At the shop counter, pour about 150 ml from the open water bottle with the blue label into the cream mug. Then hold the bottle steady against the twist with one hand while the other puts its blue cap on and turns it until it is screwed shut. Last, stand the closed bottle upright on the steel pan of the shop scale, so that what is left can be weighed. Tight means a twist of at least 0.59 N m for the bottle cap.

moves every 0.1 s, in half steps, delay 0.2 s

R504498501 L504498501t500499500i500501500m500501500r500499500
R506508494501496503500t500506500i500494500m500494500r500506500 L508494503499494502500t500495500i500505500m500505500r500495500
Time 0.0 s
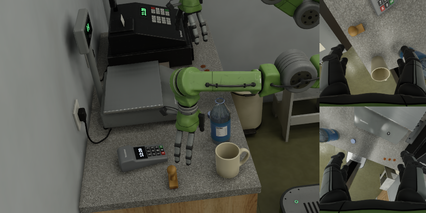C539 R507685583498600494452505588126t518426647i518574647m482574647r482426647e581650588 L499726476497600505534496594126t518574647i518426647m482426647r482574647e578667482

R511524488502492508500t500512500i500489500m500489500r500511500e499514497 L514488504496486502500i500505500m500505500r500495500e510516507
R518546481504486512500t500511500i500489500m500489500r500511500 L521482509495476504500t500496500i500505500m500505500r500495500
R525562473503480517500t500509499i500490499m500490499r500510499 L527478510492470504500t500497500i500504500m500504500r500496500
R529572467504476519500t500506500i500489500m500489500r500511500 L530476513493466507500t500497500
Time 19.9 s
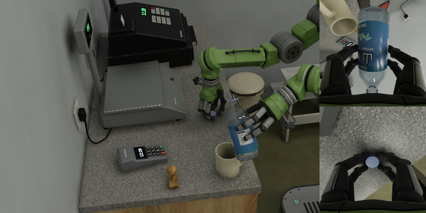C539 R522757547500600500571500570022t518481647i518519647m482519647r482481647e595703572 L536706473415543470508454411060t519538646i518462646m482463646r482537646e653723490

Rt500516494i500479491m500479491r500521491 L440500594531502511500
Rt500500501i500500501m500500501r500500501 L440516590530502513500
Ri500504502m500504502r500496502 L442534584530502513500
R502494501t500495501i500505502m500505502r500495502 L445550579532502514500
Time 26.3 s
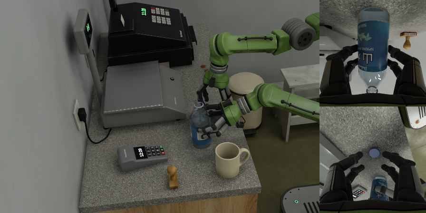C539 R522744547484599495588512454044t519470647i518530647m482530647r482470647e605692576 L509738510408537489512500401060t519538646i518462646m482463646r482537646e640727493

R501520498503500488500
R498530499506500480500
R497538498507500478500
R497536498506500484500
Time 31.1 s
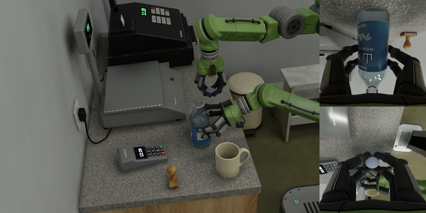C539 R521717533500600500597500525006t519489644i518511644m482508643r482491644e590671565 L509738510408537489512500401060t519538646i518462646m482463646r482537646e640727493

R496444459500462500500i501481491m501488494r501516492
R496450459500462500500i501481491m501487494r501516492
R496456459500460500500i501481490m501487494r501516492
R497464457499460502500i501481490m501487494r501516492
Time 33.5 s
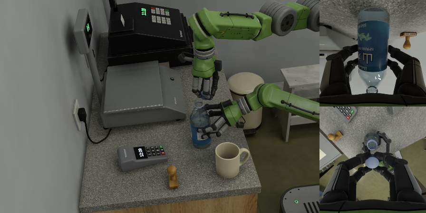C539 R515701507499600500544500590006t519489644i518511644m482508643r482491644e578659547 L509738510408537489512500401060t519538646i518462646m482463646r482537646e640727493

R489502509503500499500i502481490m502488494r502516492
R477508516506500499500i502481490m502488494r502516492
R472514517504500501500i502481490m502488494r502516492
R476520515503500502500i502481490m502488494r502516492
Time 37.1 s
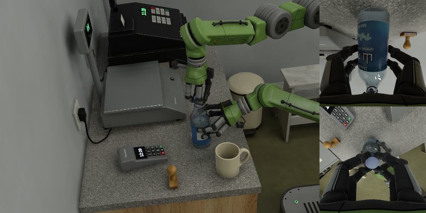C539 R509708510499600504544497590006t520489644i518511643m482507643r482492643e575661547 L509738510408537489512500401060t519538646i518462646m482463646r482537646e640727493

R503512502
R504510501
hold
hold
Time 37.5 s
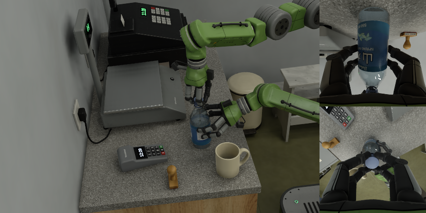C539 R509710510499600504544497590006t520489643i518511643m482507643r482492643e575663547 L509738510408537489512500401060t518538646i518462646m482463646r482537646e640727493

hold
Ri501480490m501485492r501521487
R502504504498500499500t498516492i501476487m501481489r501525484 Lt500472492i500540487m500540487r500460487
R501504503496500499500t498518490i501472484m501477486r501529480 Lt500469491i500543485m500542485r500457485
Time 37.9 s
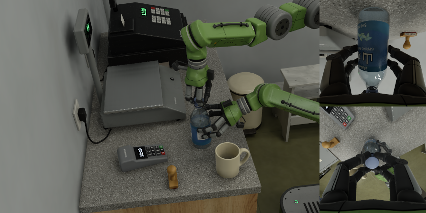C539 R509710510499600504544497590006t520489643i518511643m482507643r482492643e575663547 L509738510408537489512500401060t518538646i518462646m482463646r482537646e640727493

R500504500491500499500t498519490i501471484m501477486r501529480 Li500544485m500543485
Ri501471484m501476486r501529480 Li500544484m500543484
R502504501496504499500i501471484m501476486r501530480
R502504501498524499500 Lr500456485
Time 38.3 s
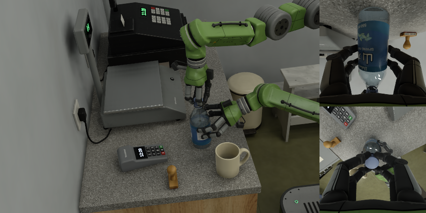C539 R509710510500600501544500590006t520489643i518511643m482507643r482492644e574663548 L509738510408537489512500401060t518538646i518463646m482464646r482537646e640727493

R503504499498548499500
R503504499498578499500i501472484m501477486r501530479
R503504499497598501500
R503504502497610501500
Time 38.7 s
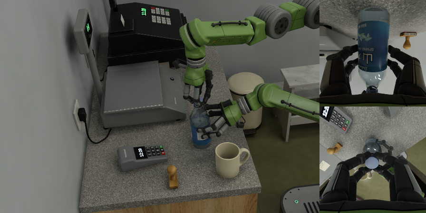C539 R509710510500600501569499573006t520489643i518511643m482507643r482492644e574661548 L509738510408537489512500401060t518538646i518463646m482464646r482537646e640727493

R503504502497612501500e499490502
R502504501499614502500e499496502
R502502501499614502500i501472484m501477486r501530478e497502501
R502502501497614501500e497504501
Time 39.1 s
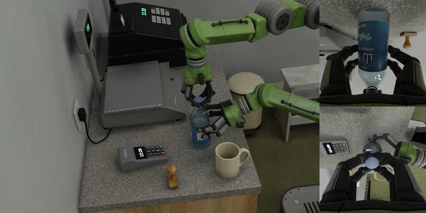C539 R509710510500600501600500504006t520489643i518511643m482507643r482492644e575658549 L509738510408537489512499401060t518538646i518463646m482463646r482537646e640727493

R501502503497614501500e496506502
R502502504499614502500i501472484m501477486r501530478e499504502
R502502504499614502500i501472484m501477486r501530478e499504502
R502502504499612502500i501472484m501477486r501530477e499506502
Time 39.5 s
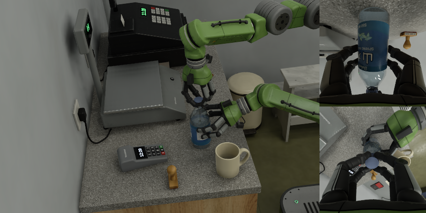C539 R509710509500600500573500432005t520489643i518511643m482507643r482492644e575658549 L509738510408537489512499401060t518538646i518463646m482463646r482537646e640727493

R502502504499612502500i501472484m501477486r501530477e499504502
R502500504500614500500i501472484m501477486r501531477e500504500
R502500504502614501500i501472484m501477486r501531477
R502500504502612501500i501472484m501477486r501531477e500502500 Le496500502
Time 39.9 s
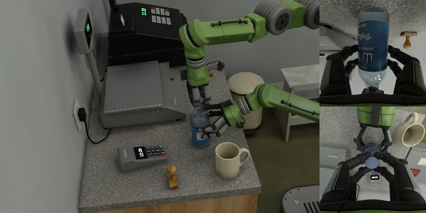C539 R509710509501600500504500400005t520489643i518511643m482507643r482492644e575659549 L509738510407536489512500401060t518538646i518463646m482463646r482537646e640727493

R505500503502612501500i501472484m501477486r501531477e500504500
R505500503502612501500i501472484m502477486r501531477e500506500
R505500503502612501500i502472485m502477487r501531477e498502499
R503500502500612500500i502472485m502477487r501531477
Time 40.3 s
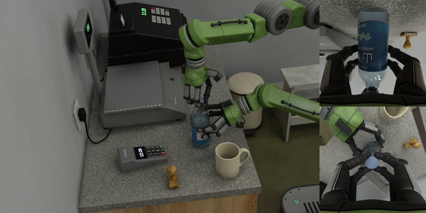C539 R509711510500600500431500427005t520489643i518511643m482507643r482492644e575659549 L509738510407536489512500401060t518538646i518463646m482464646r482537646e640727493

R503500502500612500500i502472485m502477487r501531477e498500499 Le494498501
R506500502502612501500i502472484m502477486r501531476e495504497
R506498502502610501500i502472484m502477486r501531476e496504495
R504498501501598498500i502472484m502477486r502531476
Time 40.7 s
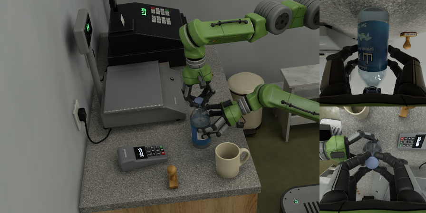C539 R509711510500600500400500497005t520490643i518511643m482507643r482492644e575659549 L509738510408537489512500401060t519538646i518463646m482464646r482537646e640727493

R504498501500586500500i502472485m502477487r502531477e494496498
R504498501500572500500t497518490i502471484m502478487r502529477
R506498502501558498500i502471484m502479488r502528478
R503498502501536498500i502471483m502480488r502527478 Li500542486m500541486r500455483
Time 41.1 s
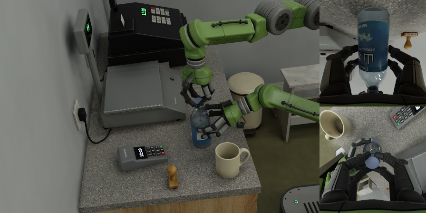C539 R509711510499600500416499554007t520489644i518511644m482505642r482495643e576660549 L509738510407537491510501400060t518539647i518464645m482465645r482538647e640728493

Rt498520490i502471484m502479489r502525480
R503496502500506500500t499523489i500469481m500474483r500524483
hold
hold
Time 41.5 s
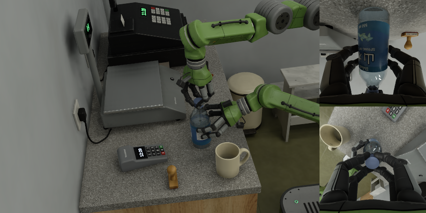C539 R509711510500600500424500565006t519488644i518510643m482505642r482497642e575658549 L509738510407537491510500401060t518539647i518464645m482465645r482538647e640728493

R503496502500520500500e496508499 Le493498503
R503496502500532500500
R504496501499528502500
R503496499499516502500i500470483m500475484r500524484e498502499 Le493498503
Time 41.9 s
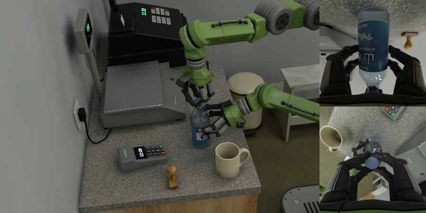C539 R509711510500600500430500572004t520489644i518509643m482505642r482497642e575659549 L509738510407537491510500400060t518539647i518464645m482465645r482538647e640728493

hold
Rt498521490i500471484m500475485r500523485
R503496502t499520490i500472484m500476485r500522485
R503496502500504500500t499510495i500484492m500488493r500510493
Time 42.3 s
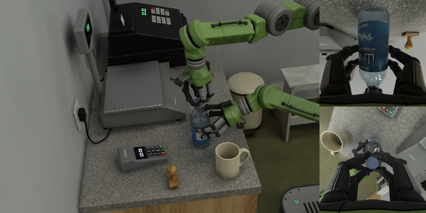C539 R509711510500600500433500574004t520489644i518509644m482505643r482497643e575660549 L509738510407537492509500400060t518539647i518464645m482465645r482538647e641727492

R503496502500500500500t499489501i500508501m500513502r500485502
R502496501499496502500t499476502i500527503m500531504r500467504
R503496499499496502500t499473502i500532503m500535504r500463504
Rt499477501m500525502r500463503 L502500504497496501500
